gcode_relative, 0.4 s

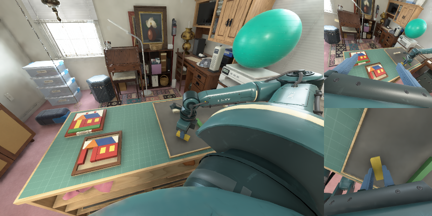R 269 -375 906, 1 0 -100, 24 -97 0, 24. L 466 191 1246, 42 -85 -33, -88 -46 8, 110. Base. Head -43 39. Camera 92 -59 1355, 57 -53 -63, -68 -73 0

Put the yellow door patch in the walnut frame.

T1 G91 G1 X65.1 Y47.8 Z40.5 A-0.8 B-4.3 C-6.4 S14.4
